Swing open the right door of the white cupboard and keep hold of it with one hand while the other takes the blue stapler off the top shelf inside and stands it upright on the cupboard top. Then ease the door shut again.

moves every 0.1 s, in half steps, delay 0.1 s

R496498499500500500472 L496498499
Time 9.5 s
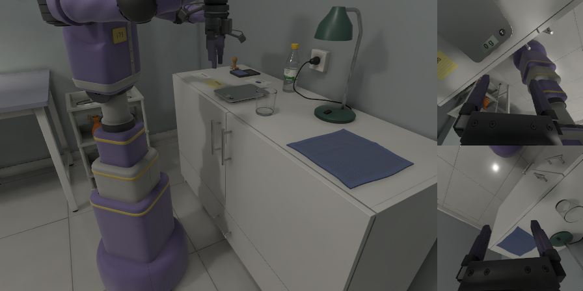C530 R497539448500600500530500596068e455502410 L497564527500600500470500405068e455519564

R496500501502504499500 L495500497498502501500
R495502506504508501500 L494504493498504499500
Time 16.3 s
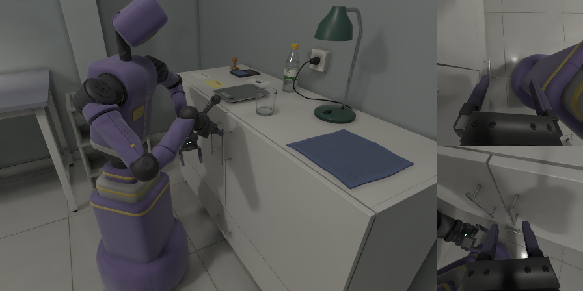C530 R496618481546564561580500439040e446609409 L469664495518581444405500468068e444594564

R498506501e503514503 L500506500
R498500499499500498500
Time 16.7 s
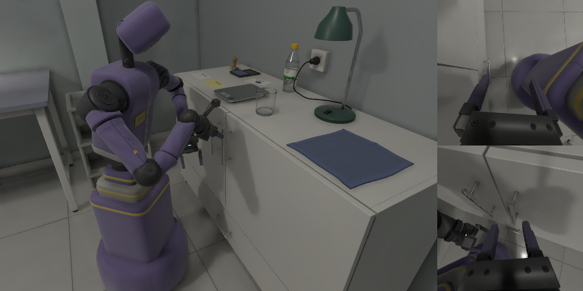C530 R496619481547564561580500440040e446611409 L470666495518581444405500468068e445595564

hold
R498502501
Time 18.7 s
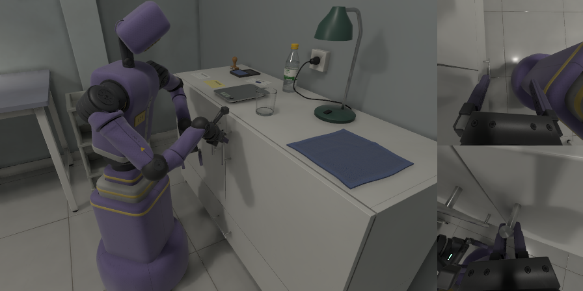C530 R505630491546565561580500440012e449613419 L470666495518581444405500469068e444595564

R491498498500498500500
R484498496500494500500
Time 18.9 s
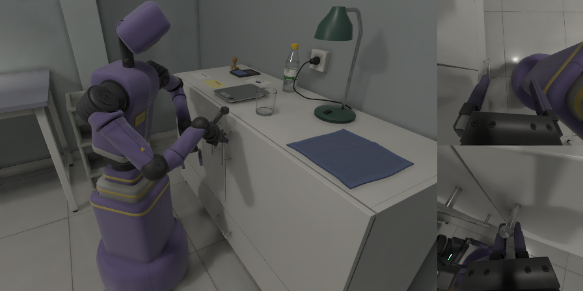C530 R504630491546565561580500440012e449613419 L470666495518581444405500469068e444595564

R474498489500490500500
R461498482500486500500
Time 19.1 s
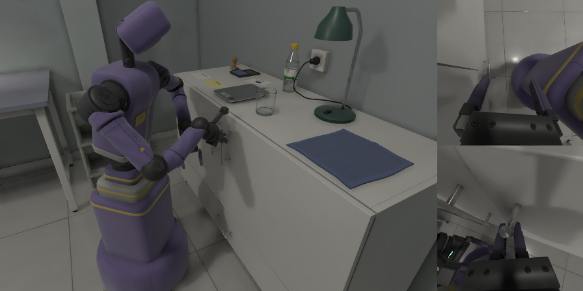C530 R503630490544565562582500442012e448613417 L470666495518581444405500468068e444595564

R448498474500480500500
R440498468500476500500
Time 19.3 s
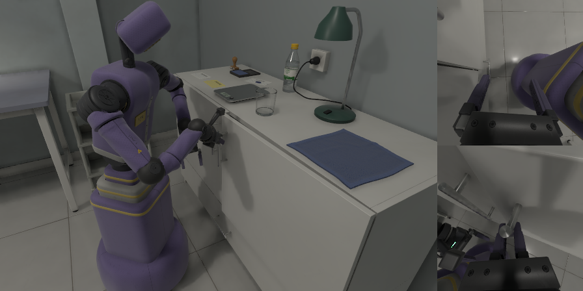C530 R499630488541565564584500446012e447613415 L470666495518581444405500469068e444595564

R432498460500472500500
R425498451500470500500
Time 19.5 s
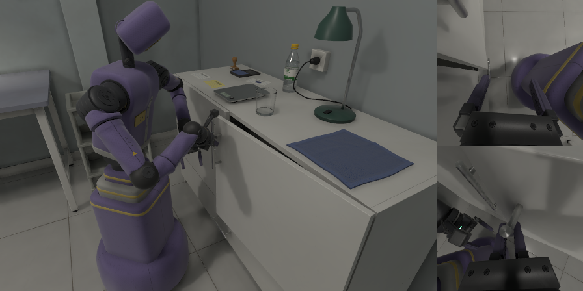C530 R492630483535564568589500454012e444613409 L470666495518581444405500469068e444595564

R421498444500470500500
R422498440500472500500
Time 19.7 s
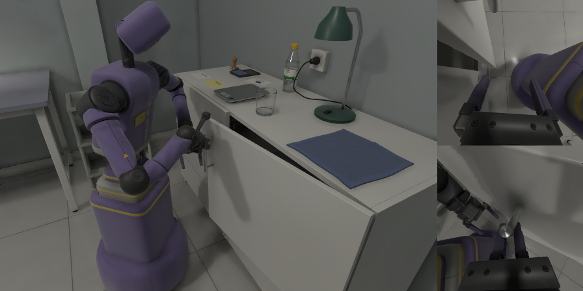C530 R484630477527564571593500464012e439611401 L470666495518581444405500469068e444595564

R422498435500476500500
R426498432500478500500
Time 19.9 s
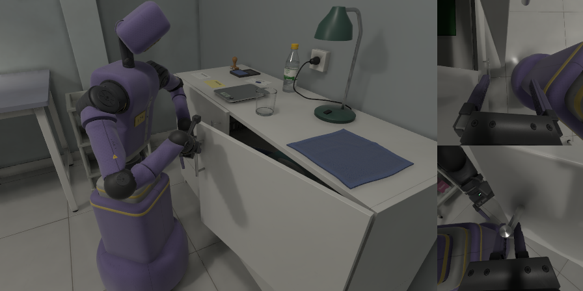C530 R475630470520564574596500474012e432608393 L470666495518581444405500469068e444595564

R430500433500482500500
R434500432498486501500
